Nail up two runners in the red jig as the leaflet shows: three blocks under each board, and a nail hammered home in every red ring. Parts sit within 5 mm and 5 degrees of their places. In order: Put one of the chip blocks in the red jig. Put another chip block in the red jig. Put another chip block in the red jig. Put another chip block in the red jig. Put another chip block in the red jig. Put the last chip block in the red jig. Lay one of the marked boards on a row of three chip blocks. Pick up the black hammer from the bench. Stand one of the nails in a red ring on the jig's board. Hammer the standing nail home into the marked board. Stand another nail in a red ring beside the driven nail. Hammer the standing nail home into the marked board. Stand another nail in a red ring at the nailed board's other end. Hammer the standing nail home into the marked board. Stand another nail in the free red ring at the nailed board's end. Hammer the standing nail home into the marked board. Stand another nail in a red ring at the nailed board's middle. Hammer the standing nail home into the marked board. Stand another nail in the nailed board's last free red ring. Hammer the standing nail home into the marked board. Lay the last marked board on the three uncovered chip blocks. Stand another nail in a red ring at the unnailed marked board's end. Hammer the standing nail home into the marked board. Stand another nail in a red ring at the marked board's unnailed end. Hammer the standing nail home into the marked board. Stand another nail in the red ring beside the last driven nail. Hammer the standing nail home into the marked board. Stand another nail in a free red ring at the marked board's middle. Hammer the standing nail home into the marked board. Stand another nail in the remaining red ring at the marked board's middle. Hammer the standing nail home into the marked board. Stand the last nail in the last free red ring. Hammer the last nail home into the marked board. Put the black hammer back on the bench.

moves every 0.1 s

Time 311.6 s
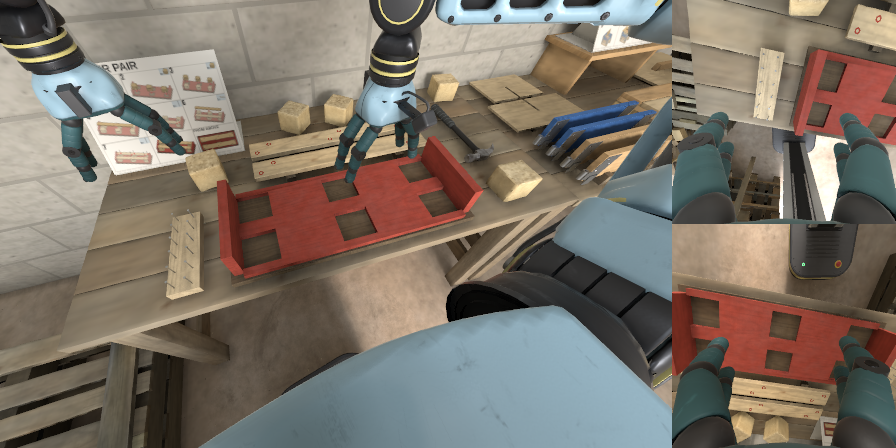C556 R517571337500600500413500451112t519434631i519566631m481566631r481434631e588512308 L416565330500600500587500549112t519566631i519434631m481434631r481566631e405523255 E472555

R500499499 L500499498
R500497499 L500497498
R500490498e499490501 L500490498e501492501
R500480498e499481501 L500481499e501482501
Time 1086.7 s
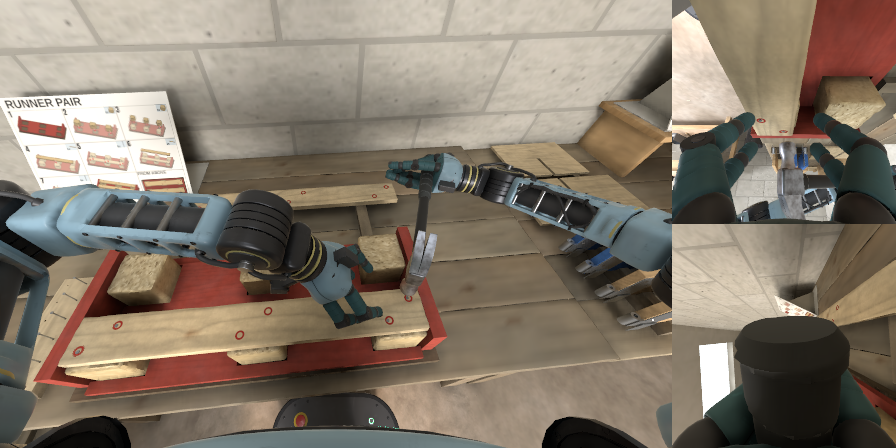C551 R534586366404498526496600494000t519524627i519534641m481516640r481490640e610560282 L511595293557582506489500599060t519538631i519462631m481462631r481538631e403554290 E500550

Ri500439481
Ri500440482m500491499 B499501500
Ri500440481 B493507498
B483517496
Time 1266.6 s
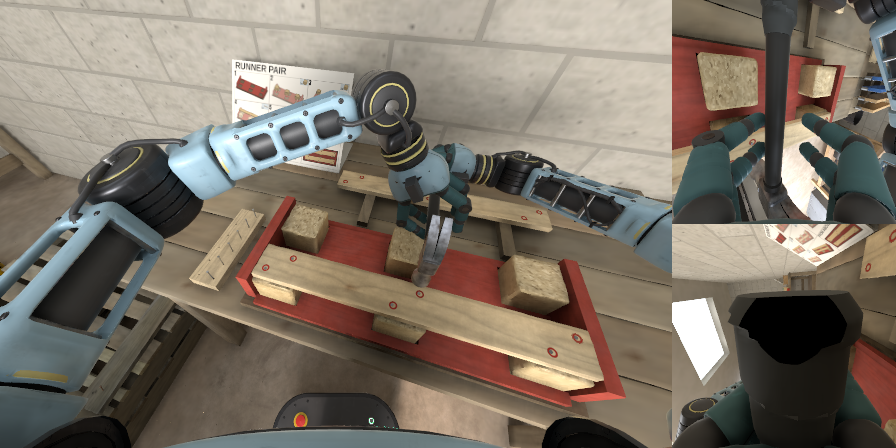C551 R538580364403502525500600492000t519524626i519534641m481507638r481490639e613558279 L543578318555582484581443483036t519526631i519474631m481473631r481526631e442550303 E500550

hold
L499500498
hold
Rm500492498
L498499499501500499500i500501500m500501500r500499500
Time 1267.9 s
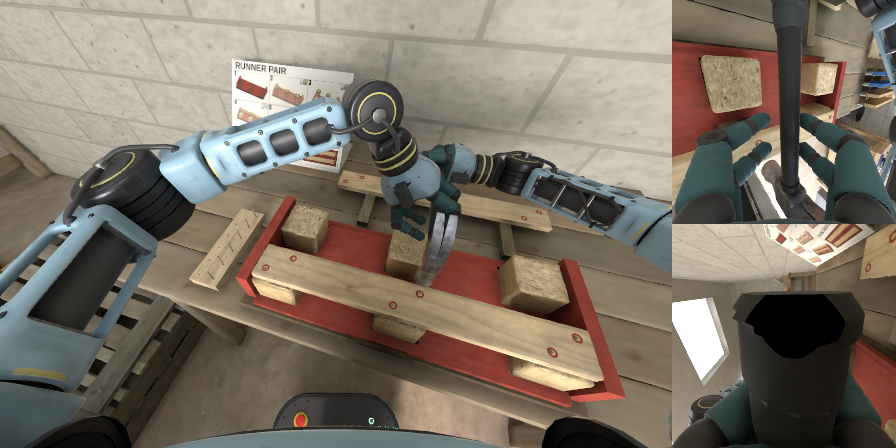C551 R538580364403502525500600493000t519524626i519534641m481513640r481490639e613558279 L541579317556581484578442478026t518520631i519479631m481479631r481521631e439552303 E500550

L498499499t500501500i500504500m500505500r500496500
Lt500502500i500504500m500505500r500496500
Li500504500m500505500r500496500
Li500504500m500505500r500495500
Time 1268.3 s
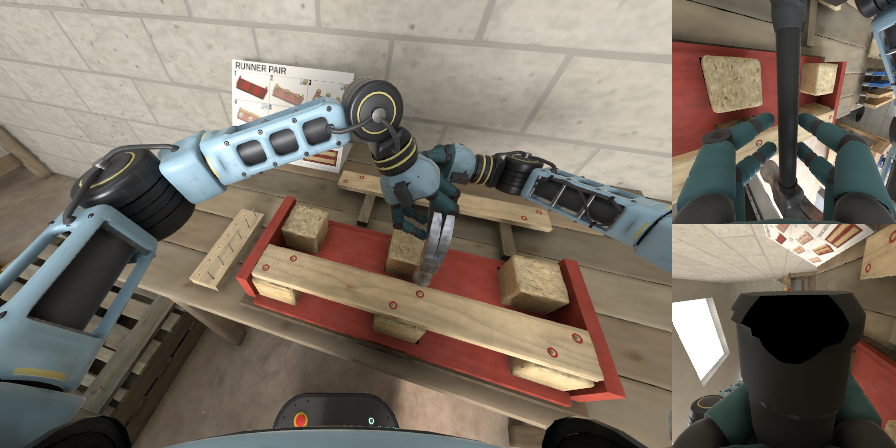C551 R538580364403502525500600493000t519524626i519534641m481514640r481490639e613558279 L541579317556581484578442478022t518522631i519483631m481484631r481518631e439552303 E500550

Li500504500m500505500r500501500
Li500504500m500505500r500501500
Li500504500m500505500
Rm500490498 Li500504500m500505500
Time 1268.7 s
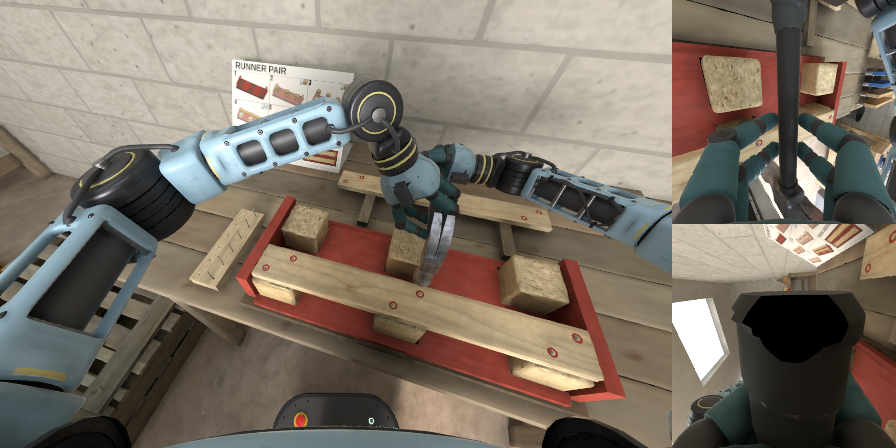C551 R538580364403502525500600493000t519524626i519534641m481514640r481490639e613558279 L541579317556581484578442478018t518522631i519487631m481490631r481519631e439552303 E500550

Li500504500m500505500
Li500504500m500505500
Li500504500m500500499
Rm500491497 Li500501500m500502499
Lt500490497i500514493m500515492r500484494
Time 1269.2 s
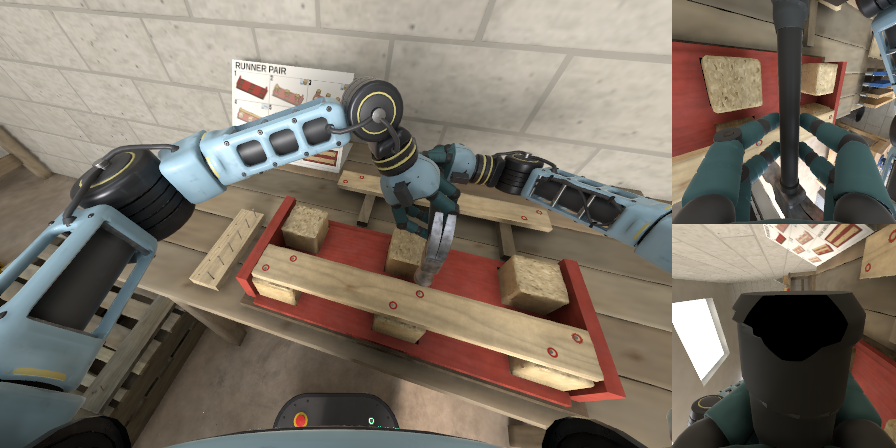C551 R538580364403502525500600492000t519524626i519534641m481511640r481490639e613558279 L541579317556581484578442478015t518522631i519490631m481492631r481520631e439552303 E500550

Rm500489496 Lt500481493i500527484m500529483r500470486
Rm500489496 Lt500476488i500535474m500536473r500463477
Rm500491497 Lt500482490i500530477m500530477r500470481
Lt500484493i500527481m500530477r500469481
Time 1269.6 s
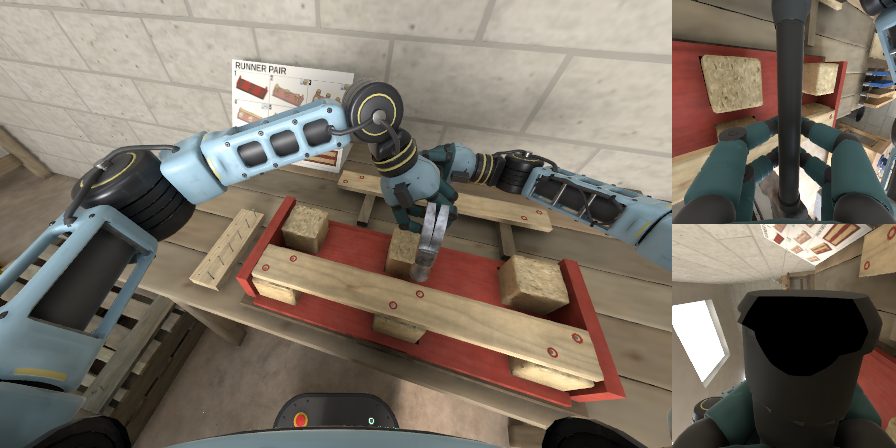C551 R537579364403503525501599490000t519524626i519534641m481503637r481489640e613557279 L541580317556581484578442478000t518510626i519500627m481501628r481510628e439552303 E500550

Lt500485493r500469480
Rm500496499 Li500526481
Lt500484492i500527480
Rm500497500 Lm500530476
hold
Rm500497500 Li500528479
Rm500497500 Lt500491497i500515491m500517490r500482492
Rm500498500 Lt500499500i500499500m500499500r500499500
Rm499500500 Lt500502500i500498500m500498500r500502500
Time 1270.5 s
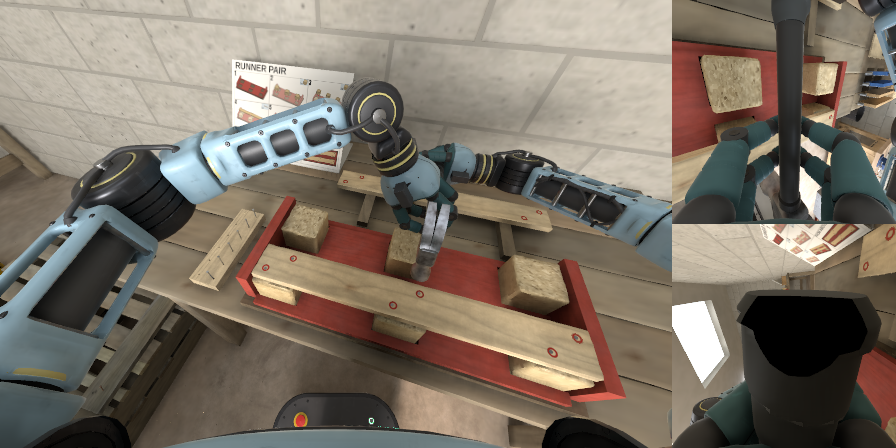C551 R537580364403503525501599490000t519524626i519534641m481508639r481490640e613557279 L541580317556581484578442478000t518511628i519500628m481501629r481511629e439552303 E500550

Lt500504500i500496500m500496500r500504500
Rm500498500 L498498499500500500500t500512501i500484500m500484500r500510500
Lt500518502i500478500m500475501r500510501
Rm500495499 Lt500513502i500477500m500474500r500509501
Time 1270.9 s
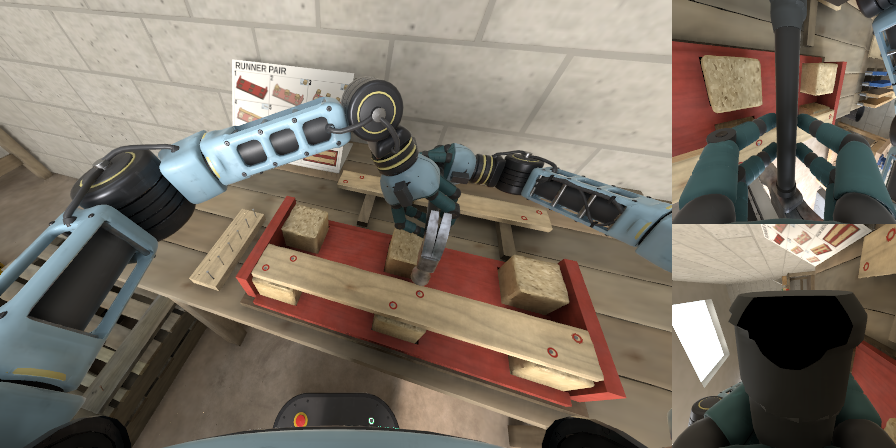C551 R538580364403503525501600491000t519524626i519534641m481514640r481490639e613558279 L541579317556581484578442478015t518519629i519487630m481490630r481518630e439552303 E500550

Rm500494499 L499500498t500504502i500487501m500484500r500506501
L499500498t500498501i500497501m500496500
Rm500491498 Li500502501m500502501
Rm500489498
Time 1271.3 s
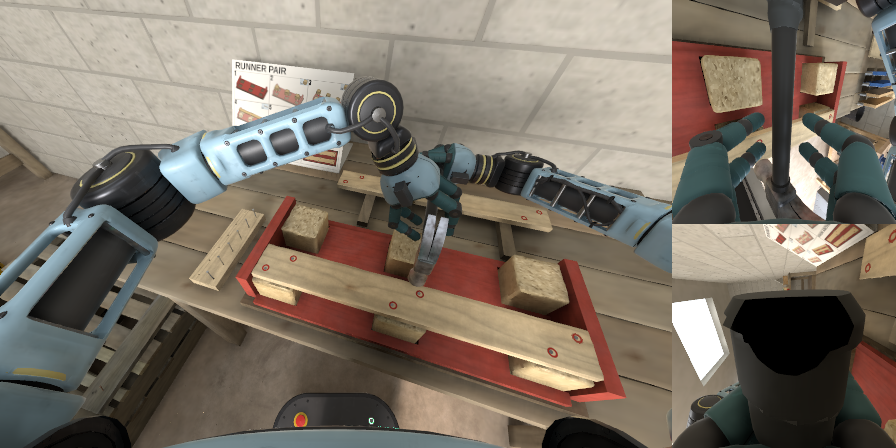C551 R538580364403502525500600492000t519524626i519534641m481516641r481490639e613558279 L541579317556581484578442478037t518526631i519473631m481472631r481525631e439552303 E500550

Rm500488498
hold
Rm500488497
Rm500490498
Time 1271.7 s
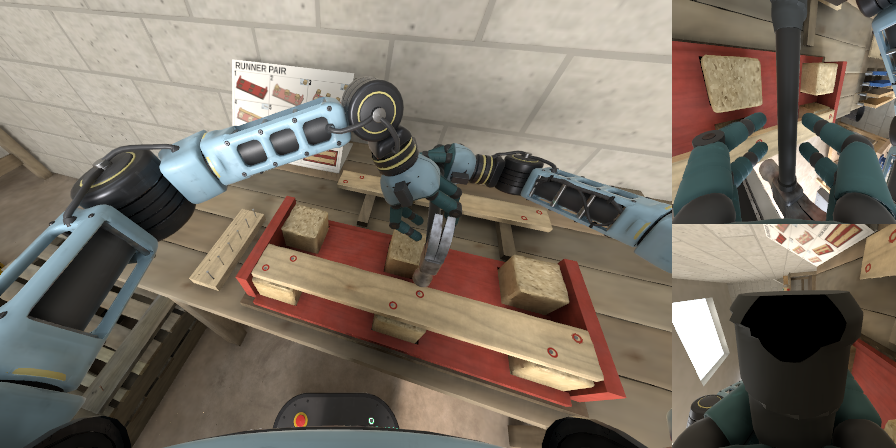C551 R538580364403502525500600493000t519524626i519534641m481513640r481490639e613558279 L541579317556581484578442478036t518526631i519474631m481474631r481525631e439552303 E500550

Rm500489498
Rm500489497
Rm500487497
L499497499
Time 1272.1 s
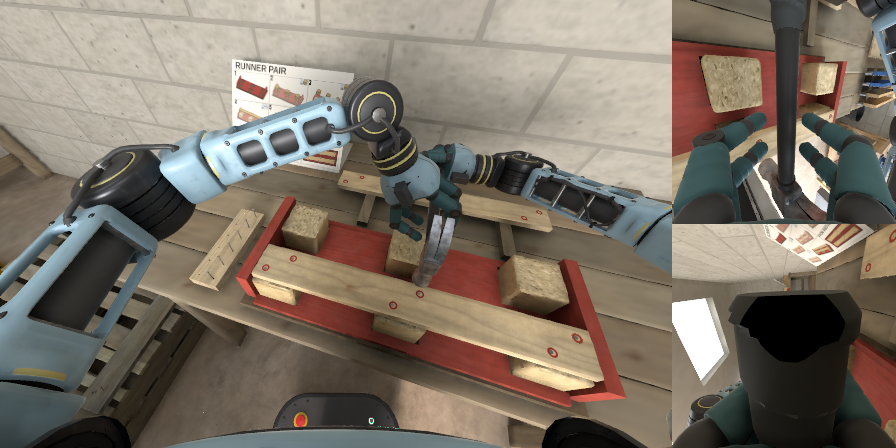C551 R538580364403502525500600493000t519524626i519534641m481510639r481490639e613558279 L541579317556581484578442478036t518526631i519474631m481474631r481525631e439552303 E500550

Rm500489497 L498495499
L498494499t500495500i500505500m500505500r500496500
hold
Lt500495500i500505500m500505500r500496500
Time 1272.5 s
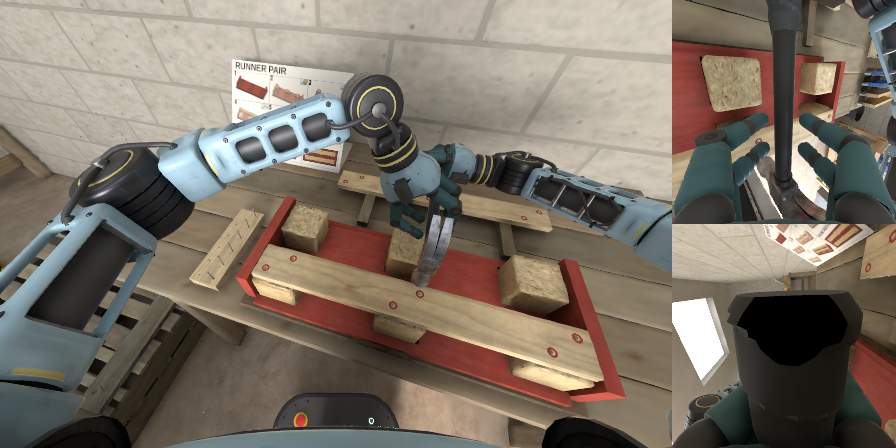C551 R538580364403502525500600493000t519524626i519534641m481508639r481490639e613558279 L540578317556581484578442478031t518523631i519476631m481476631r481524631e439551303 E500550

Rm500491498 Lt500495500i500505500m500505500r500496500
Lt500495500i500505500m500505500r500496500
Lt500495500i500505500m500505500r500496500
Rm500492498 Lt500495500i500505500m500505500r500496500
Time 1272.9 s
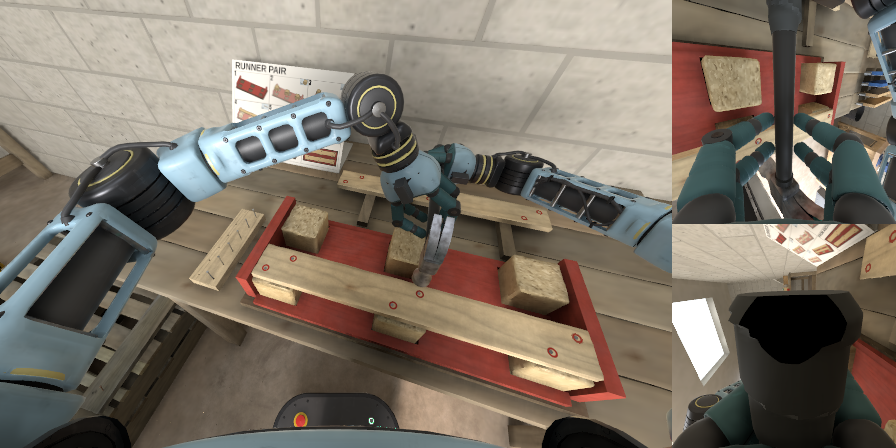C551 R538580364403502525500600493000t519524626i519534641m481509639r481490639e613558279 L541578317556581484578442478018t518517631i519482631m481482631r481519631e439551303 E500550

Lt500501500i500502500m500505500r500496500
Lt500501500i500499500m500501500r500496501
Lt500494498i500508497m500508497r500494498
Lt500483493i500523489m500523489r500479490
Rm500493498 Lt500476488i500535480m500535479r500467480
Lt500475486i500537476m500538475r500465477
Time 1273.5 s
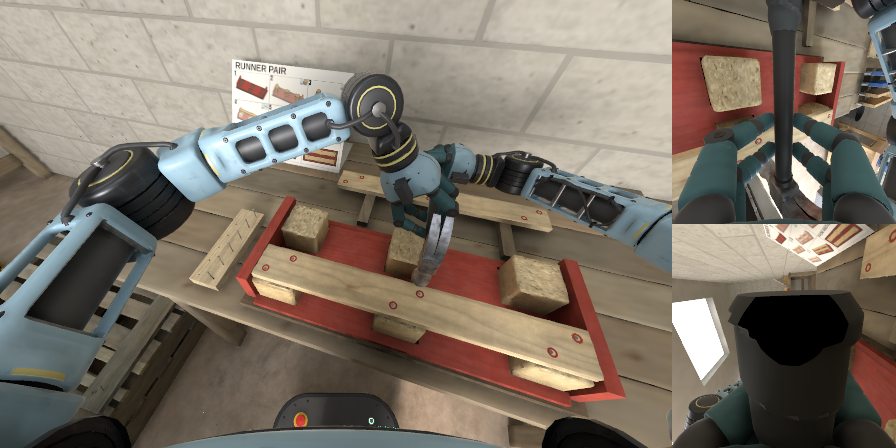C551 R538580364403502525500600492000t519524626i519534641m481509639r481490639e613558279 L540578317556581484578442478013t518514630i519484631m481485631r481514630e439551303 E500550

Lt500476487m500537476r500466478
Rm500494499
Li500537477r500467479
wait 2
R499499498501500500500t500504497i500485500m500502501r500497501
Rt500483509i500497500m500515501r500483502
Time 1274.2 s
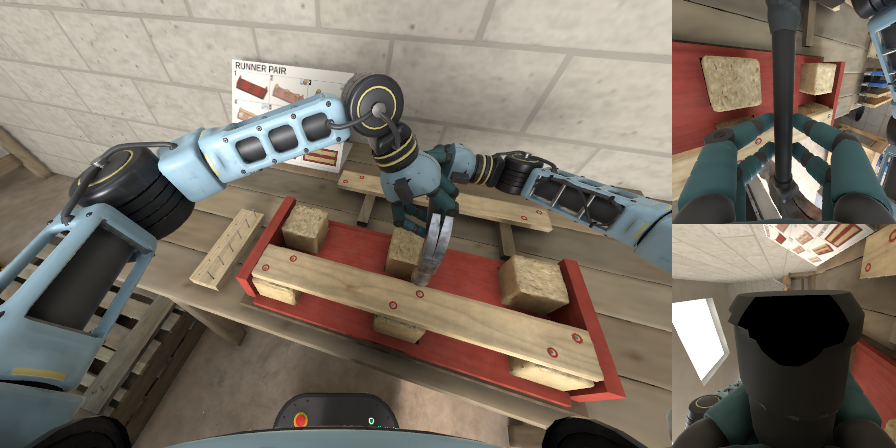C551 R538580364403502525500600493000t519523627i519534641m481513640r481489640e613558279 L541578317556581484578442478013t518514630i519485631m481485631r481514630e439551303 E500550

Rt500455513i500513497m500533498r500469499
Rt500431508i500528492m500540494r500455493
Rt500428496i500528492m500540490r500459490
Rt500455492m500524492
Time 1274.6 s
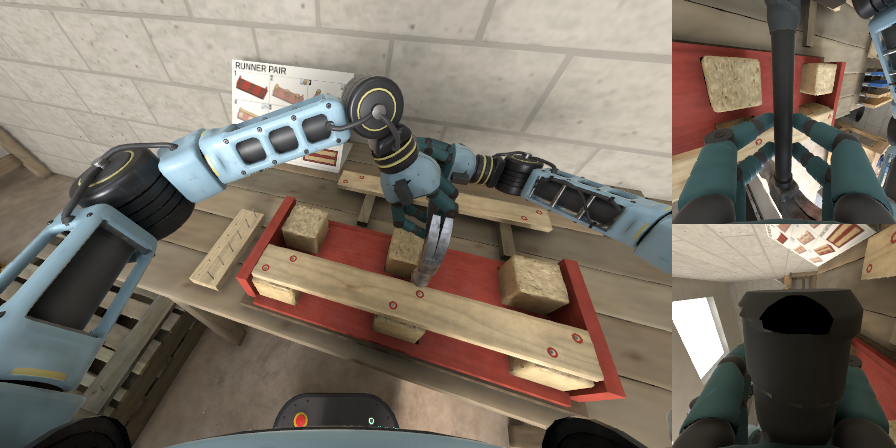C551 R538580363403502525500600494065t519468640i519549638m481546639r481455639e613558279 L541578317556581484578442478013t518514630i519484631m481485631r481514630e439551303 E500550

Ri500512495m500514494
R499499499t500492497r500494497
Rt500496498
R499499501i500502499m500502499
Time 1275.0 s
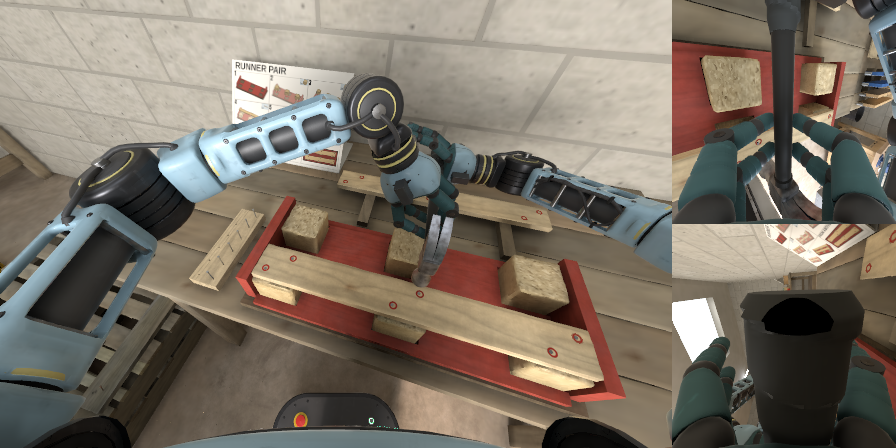C551 R538580364403502525500600493112t519435632i519565632m481565632r481435631e613558279 L541578317556581484578442478013t518514630i519484631m481485631r481514630e439551303 E500550

R500500504
R502500511501501500500i500501499
R504501519502503500500
R504501520
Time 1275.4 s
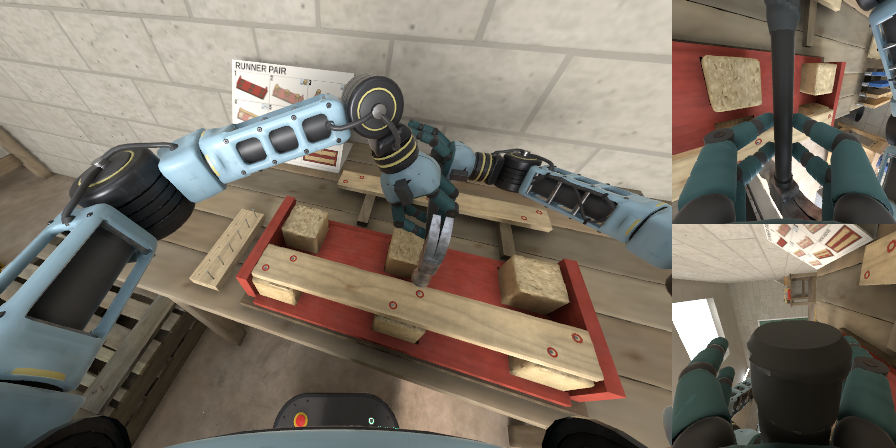C551 R539580367403502526500600494112t519434631i519566631m481566631r481434631e611559281 L541578318556581484578442478013t519513630i519484631m481485631r481514630e439551303 E500550

R502500513502502500500
hold
hold
hold
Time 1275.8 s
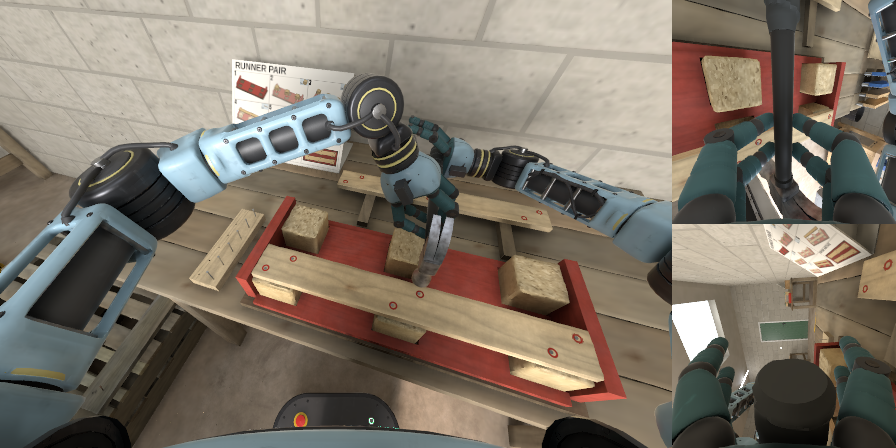C551 R539580371404501527500600495112t519434631i519566631m481566631r481434631e609559283 L541578317556581484578442478013t519513630i519484631m481485631r481514630e439551303 E500550

R499499498
hold
Rt500501501m500499500
Rt500515506i500494503m500492503r500506503
Rt500543509i500474509m500477508r500526508
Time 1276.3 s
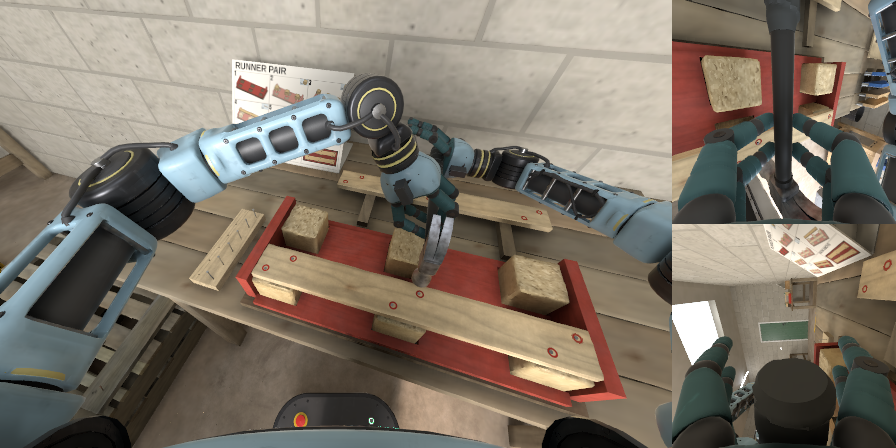C551 R540580371404501528500600495104t519443635i519563633m481562633r481437633e609559283 L541578317556581484578442478013t519513630i519484631m481485631r481514630e439551303 E500550

Rt500568502i500457509m500458509r500543509
Rt500581483i500452505m500454506r500548505
Rt500563475i500465501r500534501
Rt500534481i500482499m500483499
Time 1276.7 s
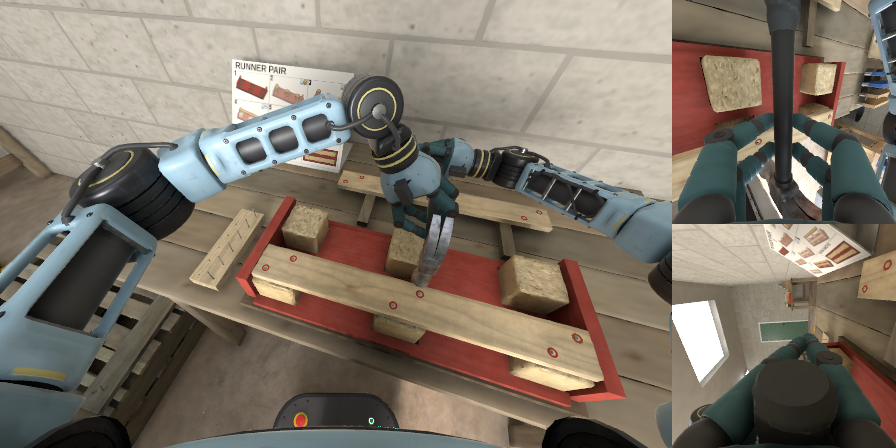C551 R540580371404501528500600495000t519519630i519529641m481518641r481484640e609559283 L541578317556581484578442478013t519514630i519484631m481485631r481514630e439551303 E500550

Rt500520486i500483499m500494499
Rt500519485m500491498r500504500
Rt500521483i500478498m500489498r500502500
Rt500523481i500475497m500490498
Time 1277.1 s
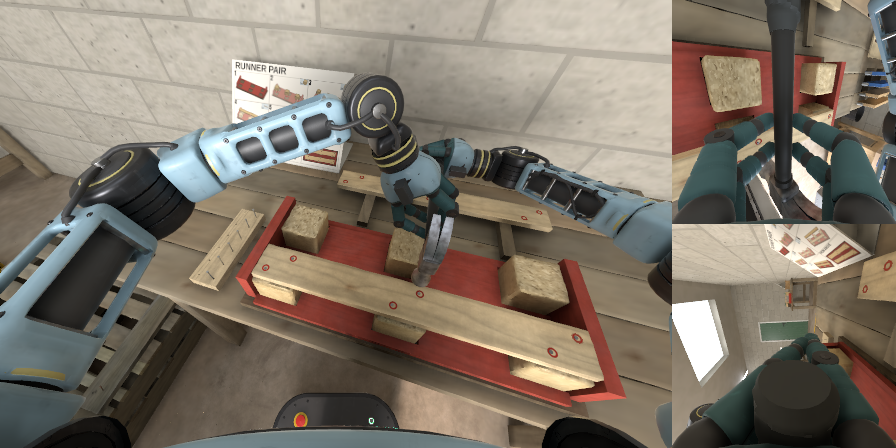C551 R540580371404501528500600496000t519519629i519530641m481511640r481489640e609560283 L541578317556581484578442478013t519514630i519484631m481485631r481514630e439551303 E500550

Rt500525480i500472496m500493498
Rt500526478i500469495 Lt500477488i500537476m500537475r500467480
Rt500527476i500467494
Rt500527476i500463494
Rt500529474i500463493m500498500
Rt500530472i500461493
Rt500531471i500457491
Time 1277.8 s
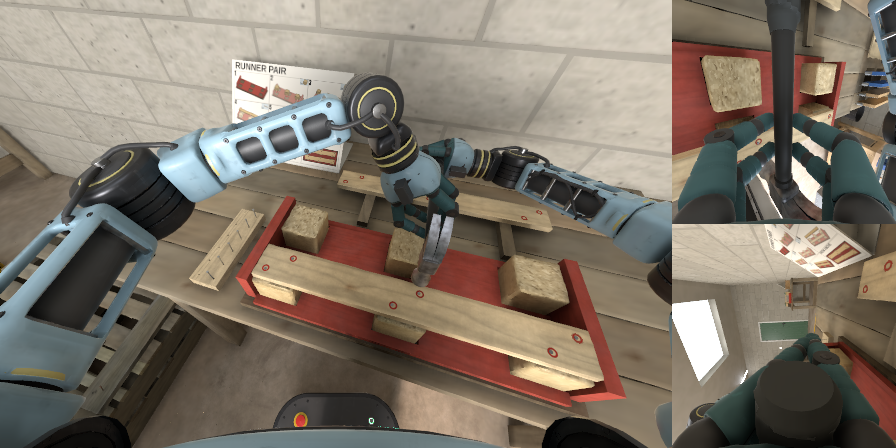C551 R539580371404501527500600496000t519521628i519531641m481509639r481490640e609560283 L541578317556581484578442478013t519514630i519484631m481485631r481514630e439551303 E500550

Rt500531469i500454489
Ri500452488m500497500
Ri500450487
Ri500448485
Rt500532468i500446484m500498500 Li500538475
Ri500444482
Rt500533467i500443481
Ri500441479
Rt500534465i500440478
Rt500533465i500440478m500495499
Rt500534465
Rt500535463
Rt500534464m500494498
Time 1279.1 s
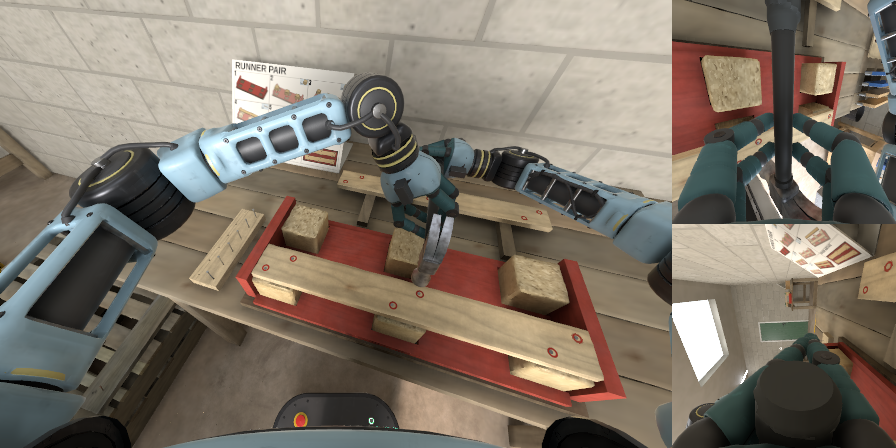C551 R540580371404501528500600496000t519521629i519529641m481512640r481490640e609560283 L541578317556581484578442478013t519514630i519484631m481485631r481514630e439551303 E500550

Rt500535463m500493498
Rm500493498
Rm500493498
Rm500493498
hold
Rt500535462m500496499
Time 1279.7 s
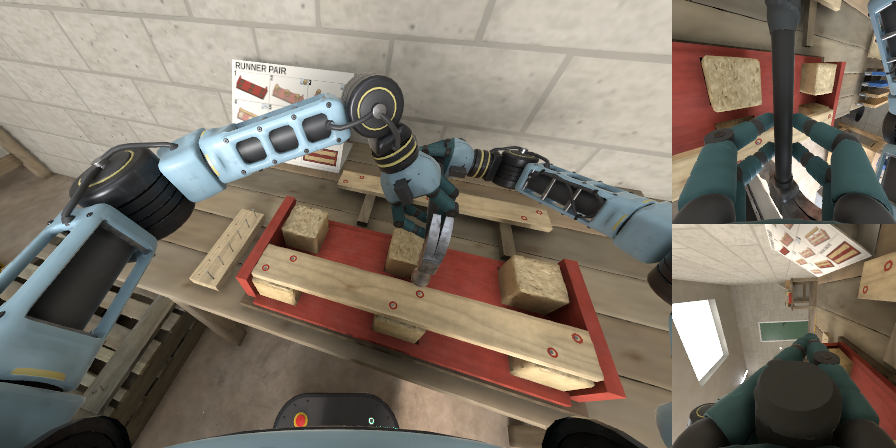C551 R539580371404501528500600496000t519521629i519529641m481506638r481490640e609560283 L541578317556581484578442478013t519514630i519484631m481485631r481514630e439551303 E500550

Rt500535463
Rt500535462m500498500
Rt500535463
Rm500498500
Rm500499500
Rm500500501 Lt500477489r500468481
Rt500535462m500501500
Rt500535463
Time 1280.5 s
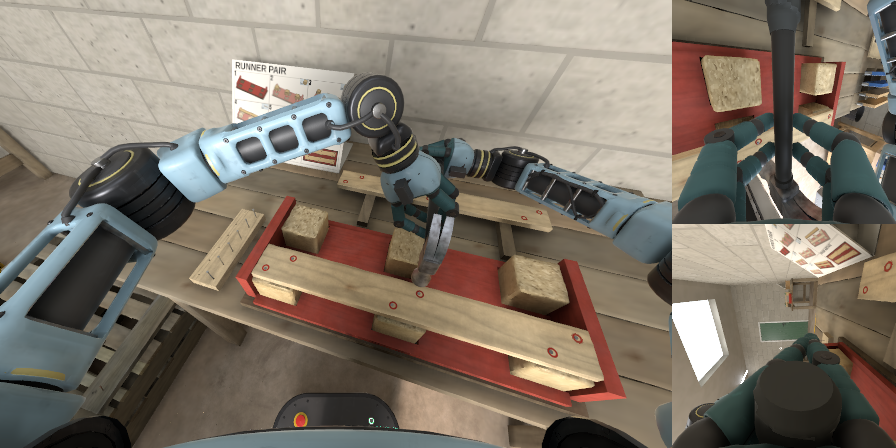C551 R539580371404501528500600497000t519521629i519529641m481513640r481490640e609560283 L541578317556581484578442478013t519514630i519485631m481486631r481514630e439551303 E500550

Rt500535462m500499500
Rt500535463m500498500
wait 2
Rt500535462m500496499
Rt500535463m500495499
Rt500535462
Rt500535463m500492498
hold
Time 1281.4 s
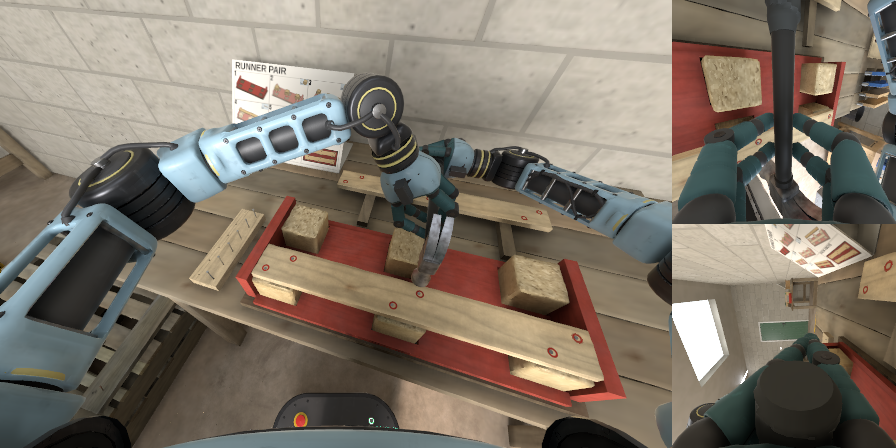C551 R540580371404501527500600496000t519521628i519529641m481512640r481490640e609560283 L541578317556581484578442478013t519514630i519485631m481486631r481514630e439551303 E500550

Rm500493498
Rt500535462m500494498
Rt500535463m500497499
Rt500535462m500498500
Rt500535463
Rm500499500
hold
Rt500535462m500497499
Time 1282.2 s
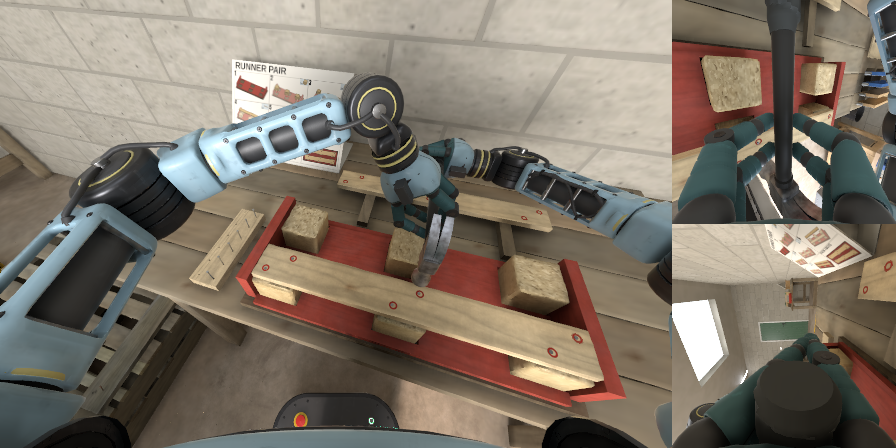C551 R540580371404501528500600496000t519521628i519529641m481507639r481490640e609560283 L541578317556581484578442478013t519514630i519485631m481486631r481514630e439551303 E500550

Rt500535463m500496499
Rt500535462
Rt500535463m500496499
hold
Rm500497500
Rt500535462
Rt500535463m500499500
Rt500535462m500499500
Rt500535463m500499500
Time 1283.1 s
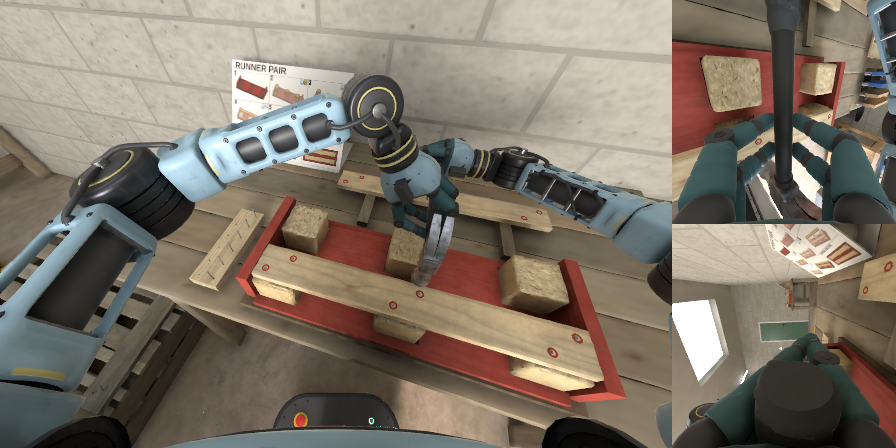C551 R539580371404501528500600497000t519521629i519529641m481511640r481490640e609560283 L541578317556581484578442478013t519514630i519485631m481486631r481514630e439551303 E500550

hold
Rm500499500
Rt500535462
Rt500535463m500497499 Lt500488495i500522490m500521490r500483493
Rt500535462m500496499 Lt500501500i500501500m500501500r500501500
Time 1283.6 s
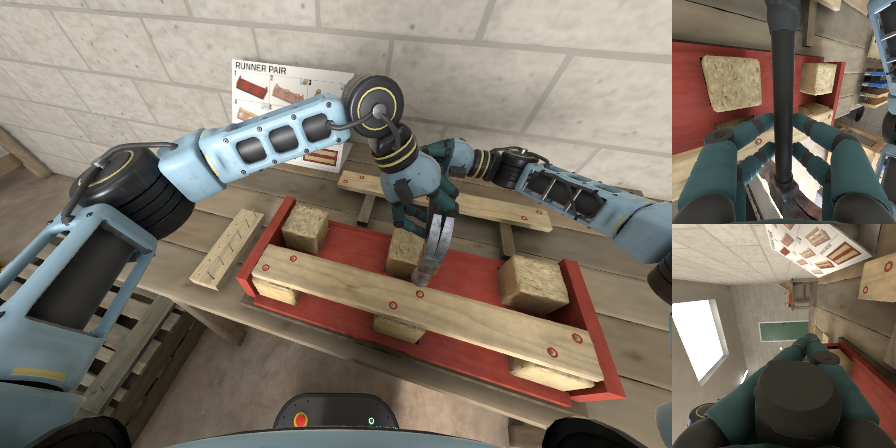C551 R540580371404501528500600497000t519521628i519529641m481514640r481490640e609560283 L541578317556581484578442478014t519514630i519484631m481485631r481515631e439551303 E500550

Rt500535463m500495499 Lt500502500i500498500m500498500r500502500
R498498499m500493499 Lt500504500i500496500m500496500r500504500
Rm500493499 Lt500510500i500491499m500490499r500510500
Rt500535462m500491498 Lt500511500i500489499m500489498r500511500
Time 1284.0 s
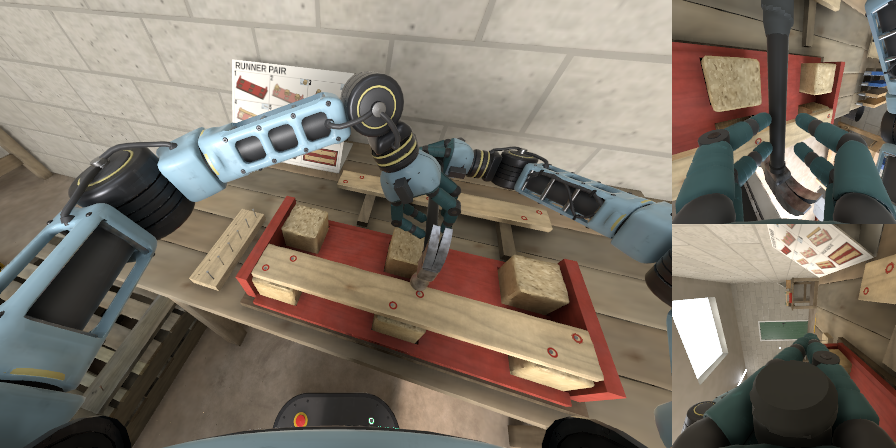C551 R539581371404500527500600499000t519520629i519529641m481517641r481490640e609560283 L540578317556581484578442478028t519522630i519477631m481477631r481521631e439551303 E500550

Rt500535463 L499499498i500493500m500491499
Rm500488497 Lt500504501m500496500
Rm500489498 Lm500500501
hold
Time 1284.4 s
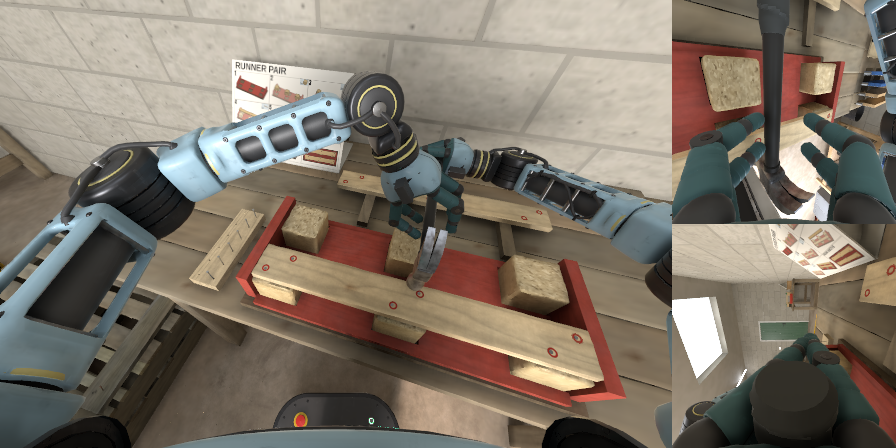C551 R539580371404500528500600500000t519520629i519529641m481513640r481490640e609560283 L541578317556581484578442478040t519528631i519472631m481471631r481527631e439551303 E500550

R499498498t500535462m500490498 L494494500m500501500
Rt500535463m500488497 L484485503
L476476505499499500500t500510500i500490501m500490500r500511501
Rm500489497 L472470505498497501500i500490500m500490500
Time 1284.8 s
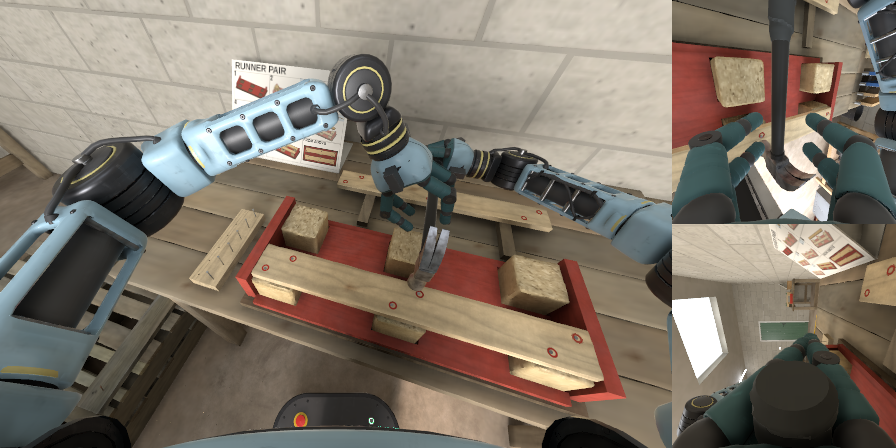C551 R539580371404500528500600500000t519520629i519529641m481510639r481490640e609560283 L535573319556581484578442479049t519533632i519468631m481468631r481532631e436549303 E500550

Rt500535462m500489498 L475477502495494502500r500509500
Rt500535463m500489497 L482490497492489503500
Rt500535462m500490498 L488505493489485503500
Rt500535463 L491511491488482504500
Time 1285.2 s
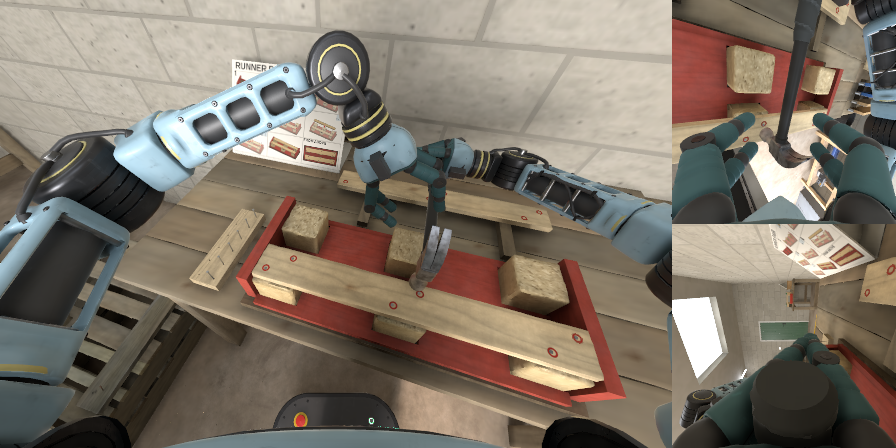C551 R539580371404500528500600500000t519520629i519529641m481511640r481490640e609560283 L530570318556581484582443496059t519538631i519462631m481462631r481538631e431547302 E500550

L491514490488482504500
Rm500489497 L491514490488482504500
Rt500535462m500488497 L492514490487482504500
Rt500535463 L492513490487482504500
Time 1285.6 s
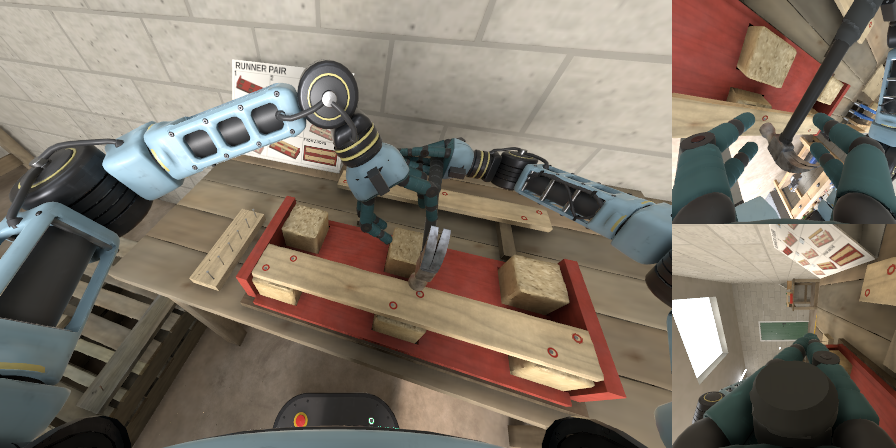C551 R539580371404500528500600500000t519520629i519529641m481510639r481490640e609560283 L527575315556581484582448523059t519538631i519462631m481462631r481538631e426549301 E500550

Rt500535462m500489497 L492513490487482504500
Rt500535463 L492513490488482504500
L492514490488482504500
Rm500492498 L492514490488482504500
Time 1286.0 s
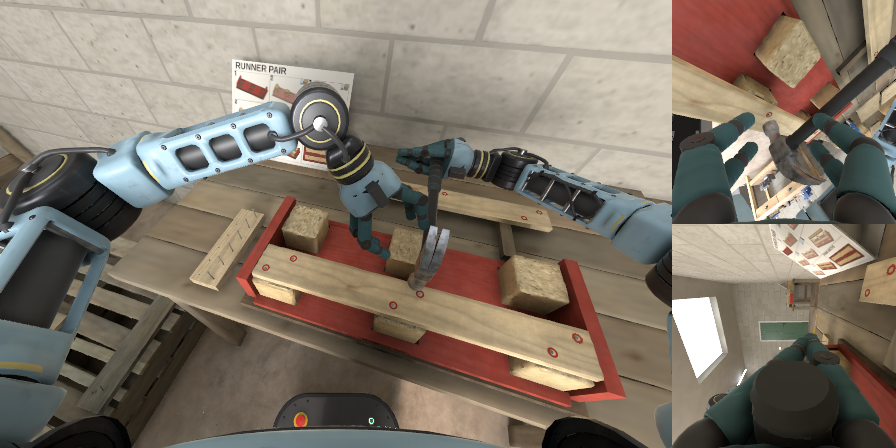C551 R539580371404500528500600500000t519520629i519529641m481508639r481490640e609560283 L525580312556582484576457548059t519538631i519462631m481462631r481538631e422551300 E500550

L492514490488482504500
L491514490487482504500
Rt500535462 L491513491487482504500
Rt500535463 L491513491488482504500e491499497
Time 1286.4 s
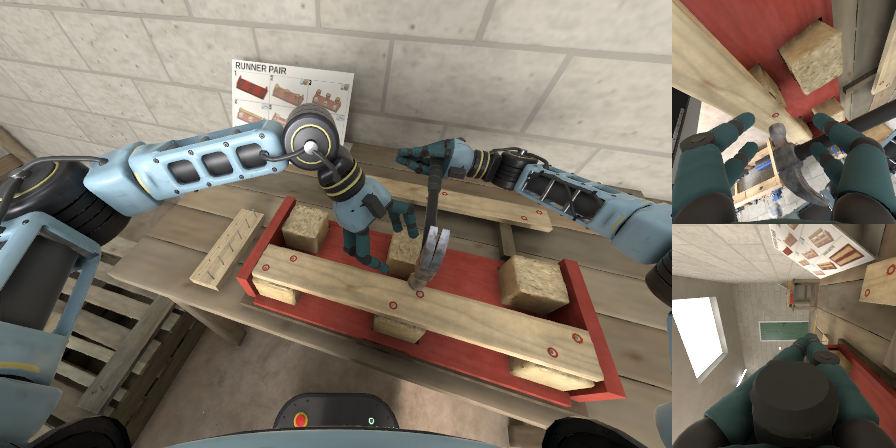C551 R540580371404500528500600500000t519520629i519529641m481508639r481490640e609560283 L522585309556582484565470570059t519538631i519462631m481462631r481538631e419552299 E500550

Rt500535462m500493499 L492513490488482504500
Rt500535463 L492513490488482504500
L492514490487482504500
Rm500490498 L492514490488482504500
